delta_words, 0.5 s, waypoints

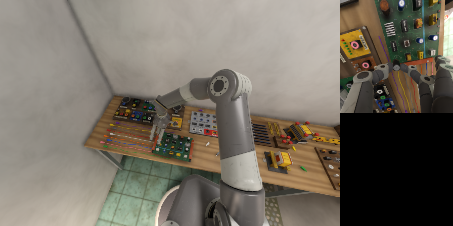R -51 832 468, -2 100 -2, -48 -3 -88, 15, tips 0 -20 175, 30 105 172, 0 18 177, -30 106 171. Base. Head 26 53. Camera 929, 0 80 59, 100 0 0

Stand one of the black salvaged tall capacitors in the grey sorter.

R right 97 up 21 away 72 ccw 1 close 14t500525488i500493503m500460477r500491504 B500500500 E499500
